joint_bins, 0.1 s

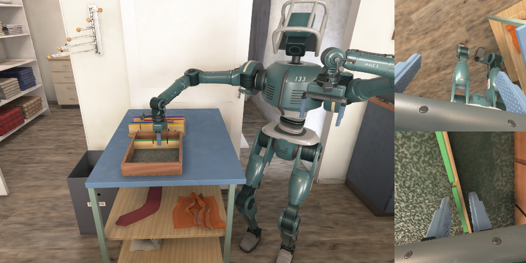R joints 83 70 -99 77 -89 74 56, 463 -503 48, 1 0 -100, -75 -66 -1, 26. L joints 132 54 -103 117 121 -98 62, 356 216 324, 0 0 -100, 0 -100 0, 110. Torso joints 398. Base. Camera 1282 389 650, -72 -56 -41, -62 79 1

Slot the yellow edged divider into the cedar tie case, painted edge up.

133 133 131 132 128 136 127 61 128 128 128 128 128 128 128 255 128 128 128 128
